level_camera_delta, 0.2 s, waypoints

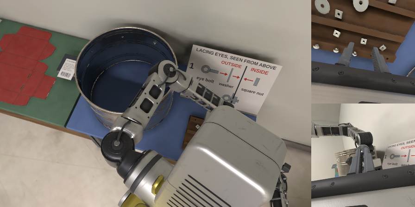R 372 901 240, -60 -50 63, 73 0 69, 6. L 273 1049 346, 0 100 0, -96 0 28, 43. Base. Camera 1117, 1 91 41, 100 -1 0

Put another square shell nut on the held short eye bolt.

R500500500499500500494 L500504500500500500500 B500500500
